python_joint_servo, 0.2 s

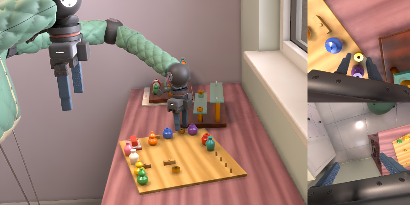R joints 145 87 -121 123 -74 109 -143, 524 -526 1179, 0 0 -100, 0 100 0, 110. L joints 82 49 -98 105 81 -77 24, 750 232 801, 0 0 -100, 56 83 0, 42. Torso joints 635. Base. Camera 755 -1461 1463, -6 95 -31, 100 4 -7
right.servo_j([2.535, 1.519, -2.112, 2.141, -1.300, 1.894, -2.488])
right.gripper.move(0.110)
left.servo_j([1.437, 0.849, -1.719, 1.830, 1.414, -1.350, 0.415])
left.gripper.move(0.042)
torso.move(0.635)
base.move(0.000, 0.000, 0.000)

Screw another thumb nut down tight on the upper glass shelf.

left.servo_j([1.423, 0.845, -1.722, 1.824, 1.401, -1.338, 0.416])
